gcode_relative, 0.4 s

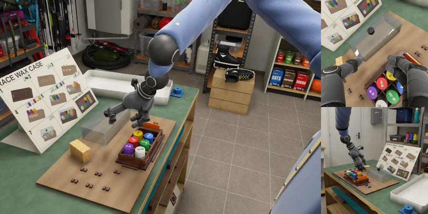R 750 -16 120, 53 1 -85, -41 -87 -27, 67, tips 0 -45 177, 15 44 178, -15 44 178. Camera 146 590 687, 51 -70 -51, -79 -61 6

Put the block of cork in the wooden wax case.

G91 G1 X14.4 Y37.9 Z0.9 A7.3 B5.1 C-12.9 S67.4
